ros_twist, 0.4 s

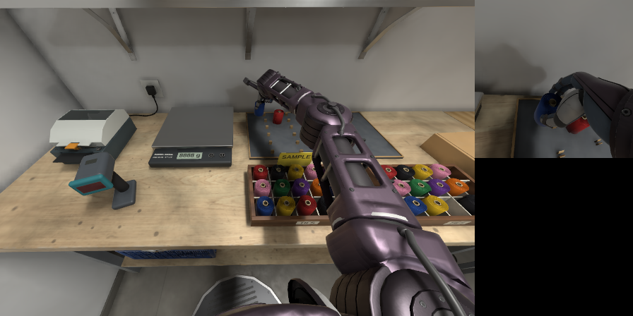R 751 -304 95, 33 15 -93, 68 -73 12, 40, tips 13 12 105, 21 65 105, 5 65 105, -8 34 49, -18 33 44. Base. Camera 129 -24 458, 66 -18 -73, -27 -96 0

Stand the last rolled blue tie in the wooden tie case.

twist: {linear: {x: -0.114, y: -0.096, z: 0.102}, angular: {x: 0.01, y: 0.00, z: -0.03}}
gripper: {position: 0.025}
thumb: {thumb_x: 0.000, thumb_y: 0.000, thumb_z: 0.000}
index: {index_x: -0.003, index_y: 0.002, index_z: 0.000}
middle: {middle_x: 0.000, middle_y: 0.000, middle_z: 0.000}
ring: {ring_x: -0.002, ring_y: 0.003, ring_z: -0.003}
little: {little_x: -0.001, little_y: 0.002, little_z: -0.003}
cmd_vel: {linear: {x: 0.000, y: 0.000}, angular: {z: 0.000}}
